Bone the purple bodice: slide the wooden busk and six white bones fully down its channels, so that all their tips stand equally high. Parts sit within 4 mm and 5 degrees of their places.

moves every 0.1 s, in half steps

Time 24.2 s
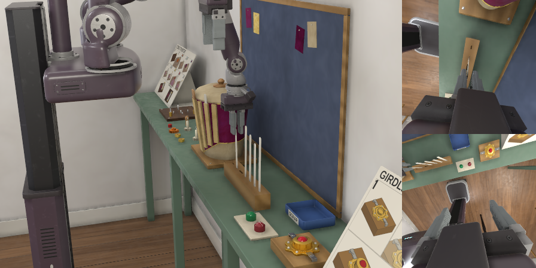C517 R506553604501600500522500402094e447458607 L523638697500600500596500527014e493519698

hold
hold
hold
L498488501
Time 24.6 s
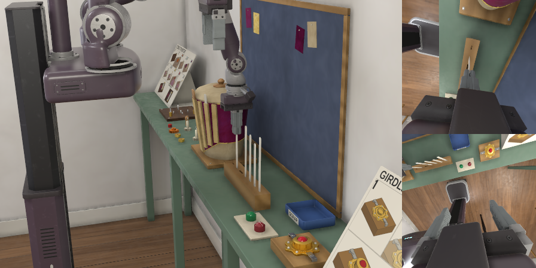C517 R506553604501600500522500402094e447458607 L523638697500600500596500527001e493519698

L498470501
L500446500
L499424498
L496412501502492499500
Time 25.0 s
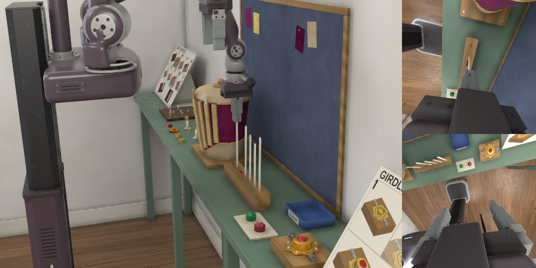C517 R506553604501600500522500402094e447458607 L523626697500600500596500527001e491510698

L488412505503480497500
L482418513503470497500
L475422524506466498500
L472428532506466498500
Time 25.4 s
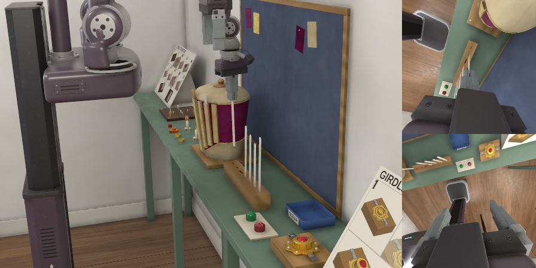C517 R506553604501600500522500402094e447458607 L519608701503600504588496547001e482494698

L469430534506466498500
L469430537506466498500
L467432538506466498500
L466436540506466498500
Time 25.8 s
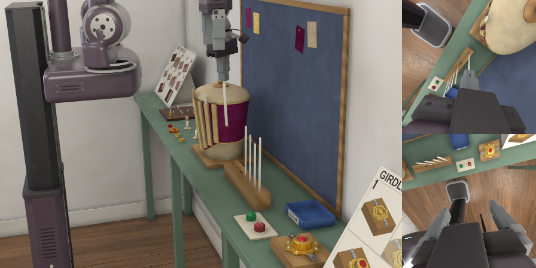C517 R506553604501600500522500402094e447458607 L513594708504600508573491567001e472482701

L467438541506466498500
L465444545507466499500
L465448548507466499500
L465454548506470498500
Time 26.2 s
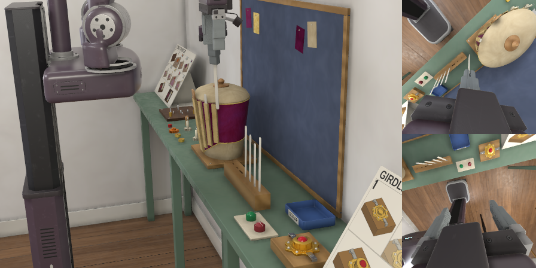C517 R506553604501600500522500402094e447458607 L506583718504599513555487583001e462473704

L470464542504480499500
L478478529503488500500
L488490513
hold
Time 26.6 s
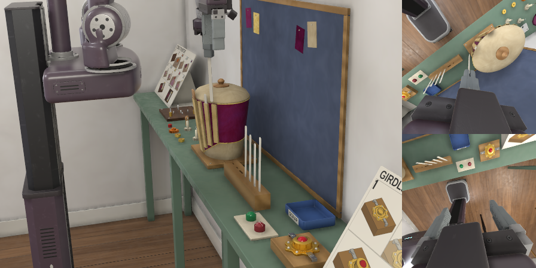C517 R506553604501600500522500402094e447458607 L502579723503599514548486586001e456470706

L500498500
hold
L501502507
L504508517
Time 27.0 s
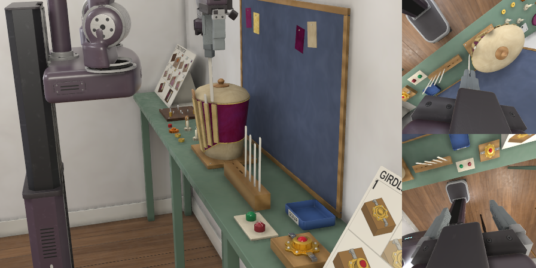C517 R506553604501600500522500402094e447458607 L503579724503599514548486586001e457470706

L507512520
L507512518
L505512512502498499500
L501516507
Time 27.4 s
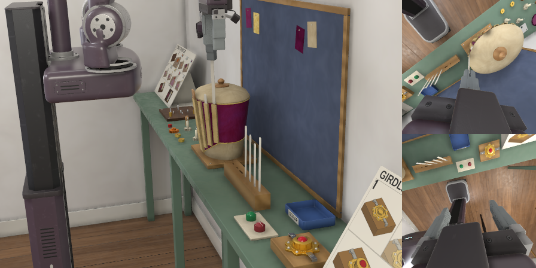C517 R506553604501600500522500402094e447458607 L505583727503599515547486587001e460473709

L498524504
L497538503
L498554507
L499568511e544538515
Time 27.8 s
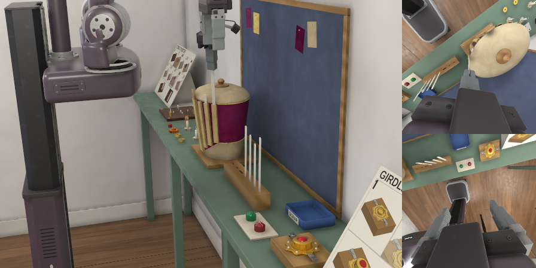C517 R506553604501600500522500402094e447458607 L505592728503599515548486587001e465477710

L500578513e550548518
L500580513e547554518
L500580513e542558519
L499580514
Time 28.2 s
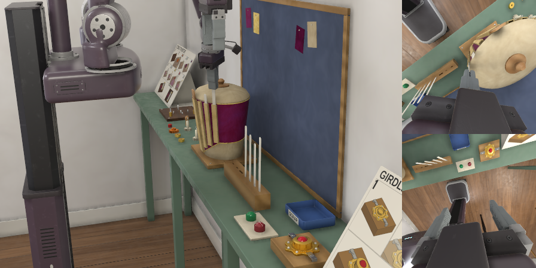C517 R506553604501600500522500402094e447458607 L505610731503599514548486587001e475489715

L499568511
L499544508
L500520506
L500506503
